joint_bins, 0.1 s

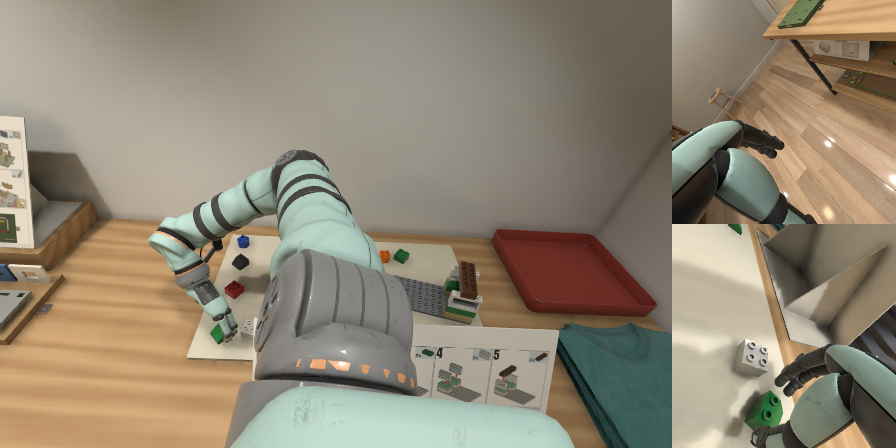R joints 26 82 -55 85 -98 101 7, 274 -471 839, 0 1 -100, -77 64 1, 42, tips 13 12 104, 20 67 105, 5 67 106. L joints -7 -3 -20 144 30 -126 53, 307 152 921, -5 0 -100, -100 0 5, 81, tips 13 10 103, 18 -89 104, 3 -89 105. Torso joints 305. Base. Head -84 38. Camera 35 -88 1446, 4 -78 -62, -99 -11 7

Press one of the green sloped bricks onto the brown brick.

128 127 128 127 128 127 128 101 128 128 128 128 128 128 128 128 128 128 128 128 128 128 128 128 255 128 128 128 128 128 128 128 128 128 128 128 128 128 128 128
